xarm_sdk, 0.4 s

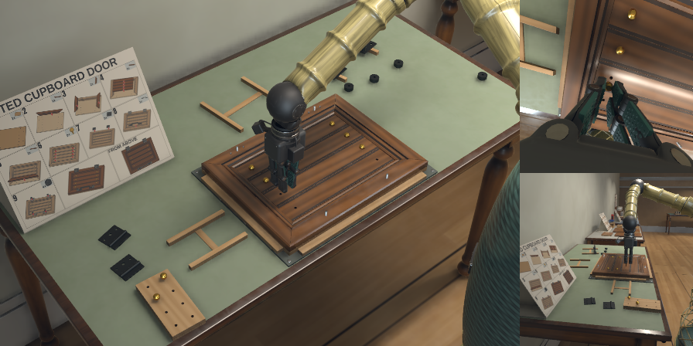R 659 -195 92, 0 1 -100, -46 -89 -1, 13. Base. Camera 201 982 1361, 29 -65 -70, -91 -41 1
arm.set_servo_cartesian([658.9, -194.8, 91.6, -179.6, 0.4, -27.5])
arm.set_gripper_position(102)
base.move(0.0, 0.0, 0.0)

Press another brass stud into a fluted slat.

arm.set_servo_cartesian([658.1, -199.4, 79.6, -179.9, 0.3, -27.6])
arm.set_gripper_position(50)
